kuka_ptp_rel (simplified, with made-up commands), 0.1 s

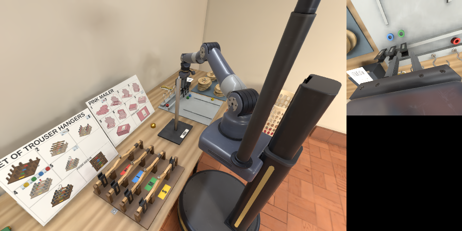R joints 25 75 34 0 70 -41, 654 -275 118, 1 0 -100, -27 96 0, 33. Torso joints 544. Base. Camera -173 708 776, 55 -58 -60, -71 -71 4

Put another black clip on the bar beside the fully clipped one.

PTP_REL {A1 -0.01, A2 1.03, A3 -0.38, A4 -0.01, A5 -0.64, A6 0.01}
